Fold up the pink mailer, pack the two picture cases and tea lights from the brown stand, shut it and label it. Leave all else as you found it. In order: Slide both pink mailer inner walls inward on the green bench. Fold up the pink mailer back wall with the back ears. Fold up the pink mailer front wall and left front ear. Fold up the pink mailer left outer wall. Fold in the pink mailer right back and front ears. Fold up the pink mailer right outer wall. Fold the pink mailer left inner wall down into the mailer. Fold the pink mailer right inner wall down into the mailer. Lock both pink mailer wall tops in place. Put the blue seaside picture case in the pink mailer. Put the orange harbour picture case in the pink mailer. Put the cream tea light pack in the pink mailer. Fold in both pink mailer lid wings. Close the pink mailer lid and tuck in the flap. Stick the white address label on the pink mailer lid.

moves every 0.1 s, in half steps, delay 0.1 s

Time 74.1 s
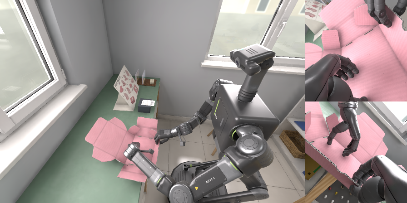C538 R518703401469595506405469503000t516542623i521555624m504554625r487552622l472553610e603691456 L482711383499600500504500400052t515487624i521419625m504420625r487419621l473417609e538660307

Rm500488494
Rr501495498 Li500502500
hold
R502498500
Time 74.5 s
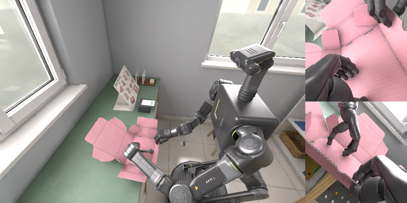C538 R518703401469595506405469503000t516542623i521555624m502553625r487551621l472553610e603691457 L482711383499600500504500400052t515487624i521419625m504420625r487419621l473417609e538660307

Lm501498501
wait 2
L504472494t503501501i499499501m500495501r501497500l500498500
L504426490t503502501
L498388490t499503500i500498500m500498500r500498500e479456473
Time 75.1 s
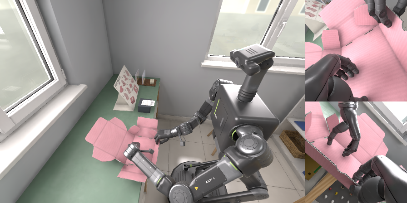C538 R518703401469595505405469503000t516542623i521555624m502553625r487550621l472553610e603691457 L483710382500600499504499400053t517486625i521420625m504418626r487419621l473416609e538660307

L500388484t497502499m500501499
L503404462504496500500
R502496500t502527486 L508426436510490500500i500499500
L511456408516484502500
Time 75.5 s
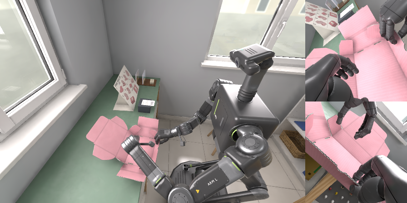C538 R518703401469595505405469503000t516542623i521555624m502552625r488550621l472553610e603691457 L483688378499600501505501400057t516489624i521418626m504416625r487417621l473415609e535652299

L515478392520482503500
L517490385522480503500
L517492385522478503500
L517494387522476503500
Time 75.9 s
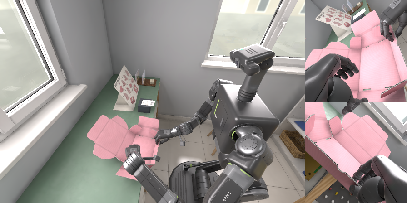C538 R518702400469595505405469503000t516542623i521555624m502552625r488549621l472553610e603691456 L485681357496599515518515403058t515490624i521417626m504417625r487417621l473415609e548652280

R500500504 L517498389522474505500
L519506399524470507500e600472427
Rt501526487i499487494m503489494r501497499 L521516411526468509500
L522530421526468513500
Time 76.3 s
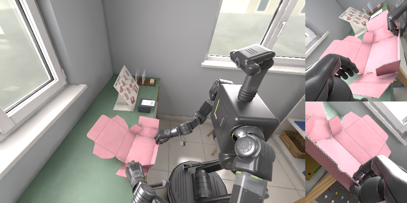C538 R518702401469595506405469503000t516542623i521555624m502552625r488549621l472553610e603691457 L489681334487595530535533412058t515490624i521417626m504417625r487417621l473415609e569648262

L520546433526470513500
L515576456524478513500
L509602482520488511500
L504608514516502510500e520600563
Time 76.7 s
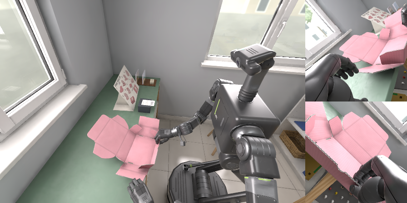C538 R519702401469595506405469503000t516542623i520555624m504552625r488549621l472553610e603691457 L492690320471585543547552429058t515490624i521417626m504417625r487417621l473415609e587651258

L499596534512510508500e496584566
L497556530506508504500e489548542
L500520514e496516516
L500502502500500500500e500500502
